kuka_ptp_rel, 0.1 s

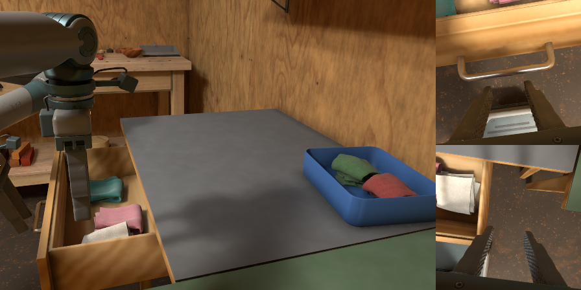R joints 110 61 -105 112 -80 89 50, 539 -362 892, 0 0 -100, -1 -100 0, 52. L joints 80 4 -112 132 52 -94 133, 383 -27 682, 34 0 -94, 0 -100 0, 54. Torso joints 567. Base. Camera 566 -939 1203, 31 88 -35, 95 -32 3

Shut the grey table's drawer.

L: PTP_REL {A1 0.19, A2 0.25, A3 0.13, A4 -0.46, A5 0.11, A6 0.43, A7 -0.63}
